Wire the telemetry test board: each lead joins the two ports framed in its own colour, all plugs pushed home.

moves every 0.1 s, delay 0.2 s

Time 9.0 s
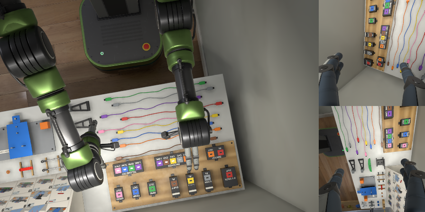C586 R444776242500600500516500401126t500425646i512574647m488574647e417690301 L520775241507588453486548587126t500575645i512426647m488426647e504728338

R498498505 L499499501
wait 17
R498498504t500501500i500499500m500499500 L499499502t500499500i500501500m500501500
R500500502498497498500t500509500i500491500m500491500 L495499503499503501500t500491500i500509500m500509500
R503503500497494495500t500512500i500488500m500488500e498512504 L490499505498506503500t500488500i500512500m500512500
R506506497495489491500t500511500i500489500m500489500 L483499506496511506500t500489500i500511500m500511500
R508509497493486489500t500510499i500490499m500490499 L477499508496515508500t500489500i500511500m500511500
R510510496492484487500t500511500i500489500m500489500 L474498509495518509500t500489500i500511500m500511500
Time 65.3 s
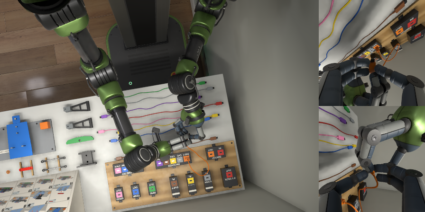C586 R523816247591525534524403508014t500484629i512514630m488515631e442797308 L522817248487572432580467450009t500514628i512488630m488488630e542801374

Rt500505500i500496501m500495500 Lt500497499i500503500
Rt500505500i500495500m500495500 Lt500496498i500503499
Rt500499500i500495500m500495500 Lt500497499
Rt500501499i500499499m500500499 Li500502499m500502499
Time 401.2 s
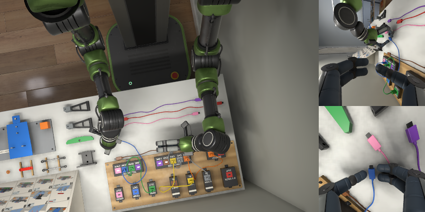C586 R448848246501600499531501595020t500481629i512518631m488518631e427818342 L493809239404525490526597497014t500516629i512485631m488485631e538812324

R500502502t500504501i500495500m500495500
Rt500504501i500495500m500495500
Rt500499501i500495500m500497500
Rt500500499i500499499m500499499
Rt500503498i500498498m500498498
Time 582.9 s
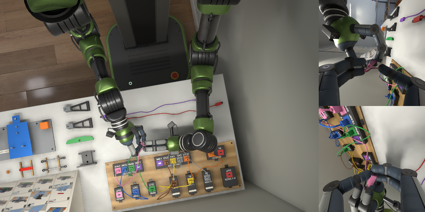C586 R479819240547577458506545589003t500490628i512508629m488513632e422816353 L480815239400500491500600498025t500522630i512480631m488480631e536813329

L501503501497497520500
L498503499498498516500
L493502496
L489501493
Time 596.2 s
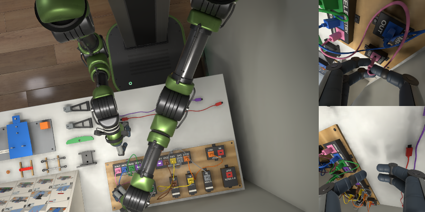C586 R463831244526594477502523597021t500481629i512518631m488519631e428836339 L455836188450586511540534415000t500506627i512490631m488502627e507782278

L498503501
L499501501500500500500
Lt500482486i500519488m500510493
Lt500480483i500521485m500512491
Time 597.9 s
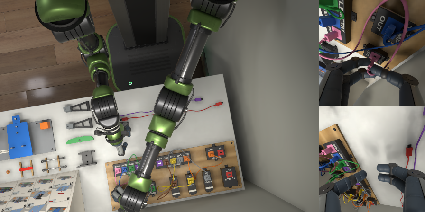C586 R463831245526594477502523597021t500481629i512518631m488519631e428836339 L453837188451587511540533414000t500506626i512489631m488504626e505779278

L500508503500504500500
L500512503500505501500
L499514503500505501500
L500515503
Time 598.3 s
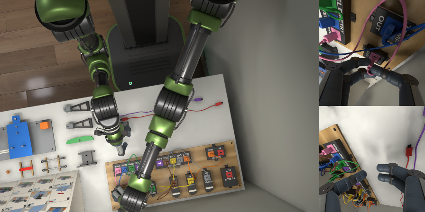C586 R463831245526594477502523597021t500481629i512518631m488519631e428836339 L453838188452587512537533413000t500506626i512489631m488504626e505779277

L500513503
hold
Lt500481485
hold
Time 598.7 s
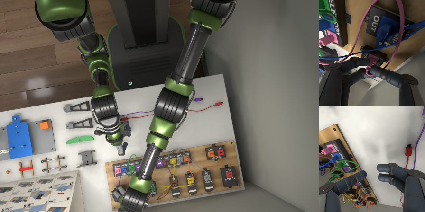C586 R463831245526594477502523597021t500481629i512518631m488519631e428836339 L453839187451586513534532412000t500504624i512488632m488504626e505775276

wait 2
L501509505
L502509505
L503508505501499499500t500483487m500511492
L503506505501498499500t500489493i500519488m500504497
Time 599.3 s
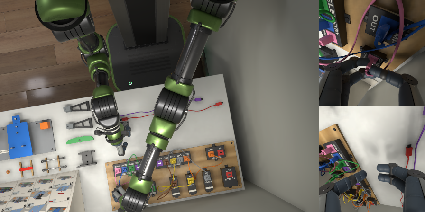C586 R463831245526594477502523597021t500481629i512518631m488519631e428836338 L453839187451586513534532412000t500503623i512487632m488504625e505775276

L502505504501497500500t500504501i500505495m500489502
L502504504t500515506i500495499m500479505
Lt500517506i500493499m500479505
Lt500518506i500492500m500480504
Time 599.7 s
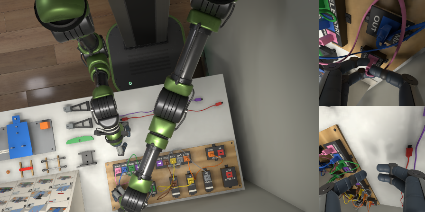C586 R463831244526594477502523597021t500481629i512518631m488519631e428836338 L453840188451587513536533413000t500504624i512488631m488501626e505777276

Lt500513504i500496500m500488502
L501499502t500511503m500496500
L501499502t500509503m500501500
L503499503t500508503i500501500
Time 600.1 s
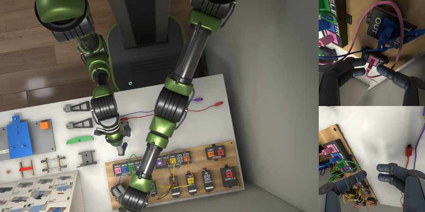C586 R463831245526594477502523597021t500481629i512518631m488519631e428836338 L454840188451586512536533413022t500519628i512481630m488479631e505778277

L505499504
L508498506t500505503
L512496509t500503502
L514493510t500501500m500501500
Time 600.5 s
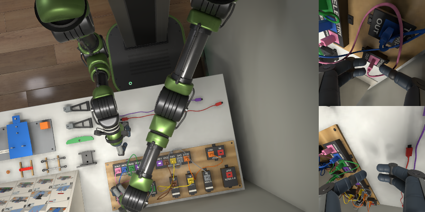C586 R463831244526594477502523597021t500481629i512518631m488519631e428836339 L454839188451586512536533413025t500524630i512481630m488481630e506780278

L516489510t500492495i500505498m500505498
L514478509t500485491i500508496m500509496
L513469509t500485492i500509496m500509496
L510462509t500501503i500496502m500496502
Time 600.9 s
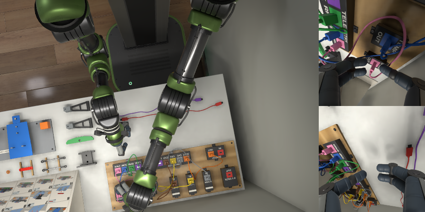C586 R463831244526594477502523597021t500481629i512518631m488519631e428836339 L458837191451586512537533413021t500522629i512484629m488484630e508788281

L508463509
L505473507
Lt500503502
L501495502m500499500
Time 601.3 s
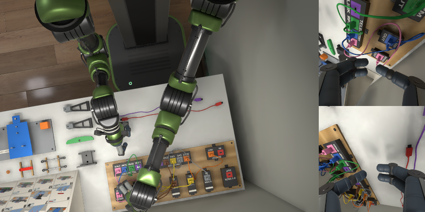C586 R463831244526594477502523597021t500481629i512518631m488519631e428836339 L461827193451586512537533413015t500516628i512485629m488485630e510791282

hold
hold
hold
R501497501 L501497501
R501490501e500491500 L501490501e500490499
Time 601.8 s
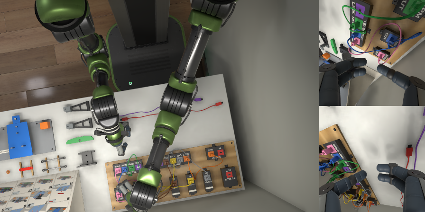C586 R463831244526594477502523597021t500481629i512518631m488519631e428836339 L462823194451586513536533413021t500519630i512481631m488482631e510791282

R501481501e500482500 L501481501e500480499
R500473501e500474500 L501473501e500473499
R500472502e500472500 L501471502e500471499
R500475502e500474501 L500475502e500474500
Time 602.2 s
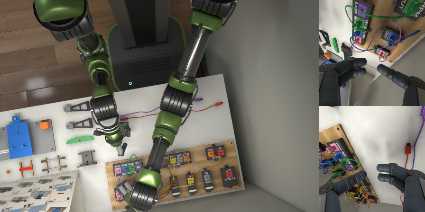C586 R463827244526594477502523597021t500481629i512518631m488519631e428834338 L462819194451586513536533413021t500519630i512481631m488482631e510788282

R501484501e500482501 L500483501e500481500
hold
L501498501
hold
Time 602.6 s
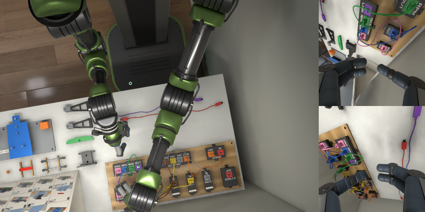C586 R463820245526594477502523597021t500481629i512518631m488519631e428825339 L462812194451586512536533413021t500519630i512481631m488482631e510779282

hold
hold
R499503510501498503500 L508498510501499501500t500499500i500501500m500501500
R497508520504496506500 L516498520502497502500t500494497i500504498m500504498
R496515534507493510500 L527497533504495504500t500497500i500503500m500503500
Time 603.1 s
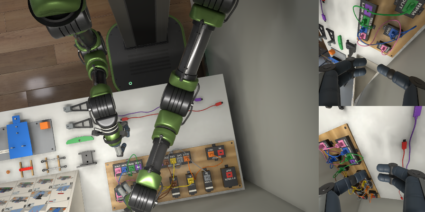C586 R463820244526594477502523597021t500481629i512518631m488519631e428825339 L462812194451586513536533413021t500519630i512481631m488482631e510779282

R495521543510491513500 L536497543505494505500t500494497i500504498m500504498
R495530545511489515500 L541497549506493506500t500489494i500508497m500508497
R495536540511489516500 L543497552507492507500t500498500i500501500m500501500
R496536530510490514500 L543497552507492507500t500504503i500499502m500499502
